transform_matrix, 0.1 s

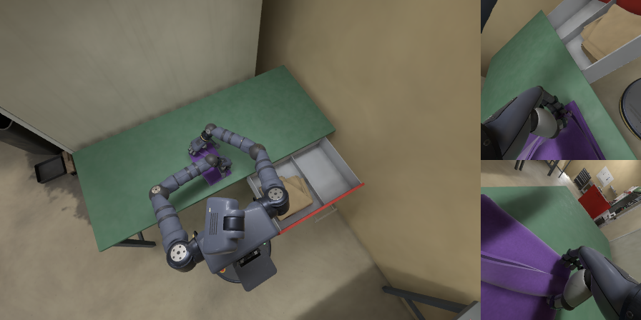R 628 -55 867, 12 3 -99, -8 100 2, 68, tips 15 5 124, 21 88 125, 4 88 125, -12 89 121, -27 91 109. L 431 -137 876, -2 20 -98, -9 97 20, 2, tips 16 -40 123, 21 -57 125, 4 -57 125, -13 -52 122, -28 -53 109. Base. Camera -20 26 2183, 33 -20 -92, -50 -87 1
right matrix: -0.989 -0.085 0.119 0.628 -0.081 0.996 0.033 -0.055 -0.122 0.023 -0.992 0.867; gripper: 0.068; thumb: 0.015 0.005 0.124; index: 0.021 0.088 0.125; middle: 0.004 0.088 0.125; ring: -0.012 0.089 0.121; little: -0.027 0.091 0.109
left matrix: -0.996 -0.090 -0.023 0.431 -0.093 0.975 0.202 -0.137 0.004 0.203 -0.979 0.876; gripper: 0.002; thumb: 0.016 -0.040 0.123; index: 0.021 -0.057 0.125; middle: 0.004 -0.057 0.125; ring: -0.013 -0.052 0.122; little: -0.028 -0.053 0.109
base: 0.000 0.000 0.000

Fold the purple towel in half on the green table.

right matrix: -0.989 -0.085 0.120 0.628 -0.081 0.996 0.033 -0.055 -0.122 0.023 -0.992 0.867; gripper: 0.069; middle: 0.004 0.089 0.125
left matrix: -0.996 -0.090 -0.021 0.427 -0.093 0.981 0.168 -0.138 0.006 0.169 -0.986 0.880; gripper: 0.000; thumb: 0.018 -0.059 0.115; index: 0.020 -0.045 0.120; middle: 0.004 -0.050 0.122; ring: -0.013 -0.051 0.122; little: -0.027 -0.054 0.109
